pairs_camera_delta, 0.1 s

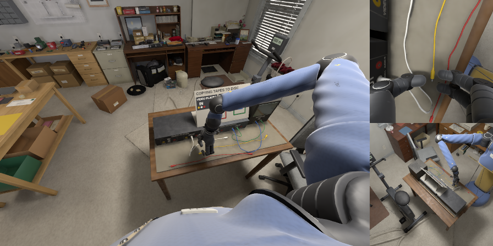R 122 175 841, -11 70 71, 39 69 -61, 22, tips 0 -23 158, 15 22 160, -15 22 160. Base. Camera 807, 0 -66 -75

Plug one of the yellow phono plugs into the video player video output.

position x=-1 y=+5 z=+4 rotation rx=-0.1 ry=+0.3 rz=+0.4 grip=+1 thumb thumb_x=+0 thumb_y=+0 thumb_z=+0 index index_x=+0 index_y=+0 index_z=+0 middle middle_x=+0 middle_y=+0 middle_z=+0 | base forward=+0 left=+0 turn_left=+0.0
